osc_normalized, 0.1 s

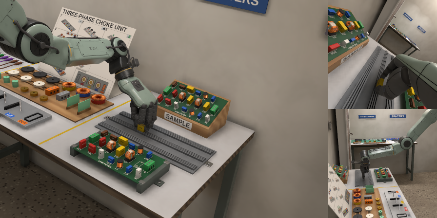R 668 196 36, 2 -3 -100, 43 -90 3, 10, tips 20 36 149, 21 78 150, 8 52 88, -13 48 78. Base. Camera 213 -753 628, 44 78 -45, 89 -43 12

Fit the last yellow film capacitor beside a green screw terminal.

[0.000, 0.000, 0.000, 0.000, 0.000, 0.000, 1.00, 0.000, 0.000, 0.000, 0.000, 0.000, 0.000, 0.000, 0.001, -0.008, 0.000, 0.000, -0.012, 0.000, 0.000, 0.000]
